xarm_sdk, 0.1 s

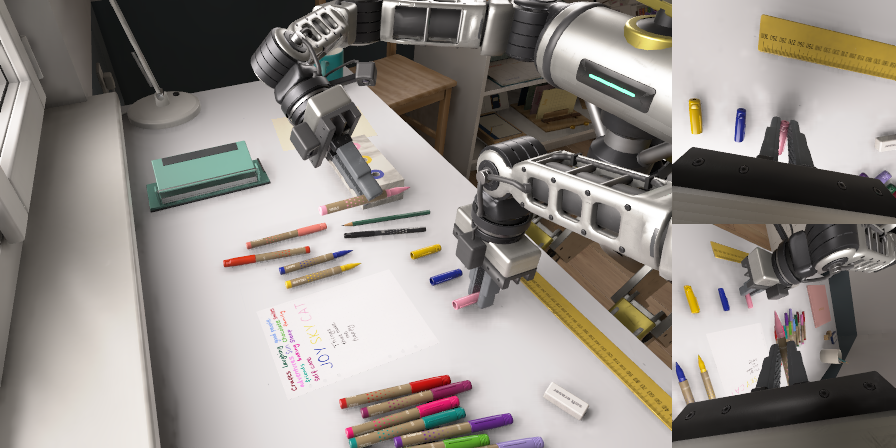R 462 -20 179, -21 80 -56, 2 58 81, 11. L 332 73 23, 0 0 -100, 5 100 0, 12. Base. Camera 688 410 536, -30 -71 -64, -91 41 -3
right.set_servo_cartesian([462.1, -20.5, 179.0, 124.7, -8.2, -170.7])
right.set_gripper_position(81)
left.set_servo_cartesian([332.5, 73.4, 23.0, -179.7, 0.1, 177.2])
left.set_gripper_position(94)
base.move(0.0, 0.0, 0.0)

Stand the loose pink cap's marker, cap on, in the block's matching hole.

right.set_gripper_position(0)
left.set_servo_cartesian([329.7, 65.9, 59.0, -174.5, 0.2, 177.2])
left.set_gripper_position(3)
base.move(0.1, 0.0, 0.0)
